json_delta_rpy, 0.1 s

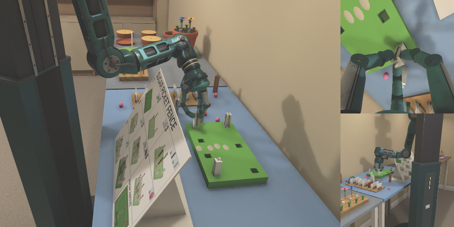R 377 187 89, 19 -9 -98, -80 57 -21, 18, tips 0 -16 152, 15 8 152, -16 9 152. Base. Camera 504 -611 559, -24 83 -51, 95 30 5

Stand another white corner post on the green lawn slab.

{"arm": {"position": {"x": 0.0, "y": 0.2, "z": -3.0}, "grip": 0.02, "middle": {"middle_x": 0.6, "middle_y": -1.0, "middle_z": -0.5}}}
